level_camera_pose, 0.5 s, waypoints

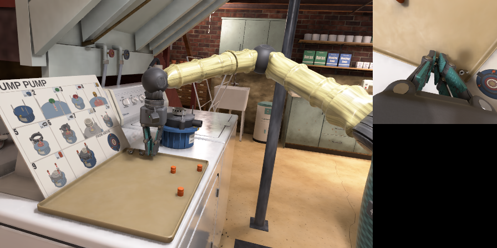R -96 303 838, 0 100 0, -99 0 13, 9. Camera 342, 2 24 97, 100 -7 0
R476576460500600500401500513009

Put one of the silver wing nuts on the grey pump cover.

R484540475500600501404500529000
